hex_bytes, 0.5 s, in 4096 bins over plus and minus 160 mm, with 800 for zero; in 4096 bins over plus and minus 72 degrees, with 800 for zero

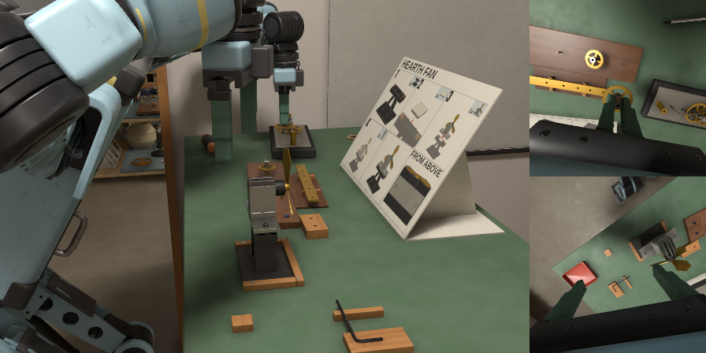R -38 185 655, 0 100 0, 21 0 98, 110. L 40 305 1239, 0 100 -1, -2 1 100, 11. Base. Camera 440, -1 34 94, 100 2 0

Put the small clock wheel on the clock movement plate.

80080080080080080000071CDA07F9800800800FFF800800800
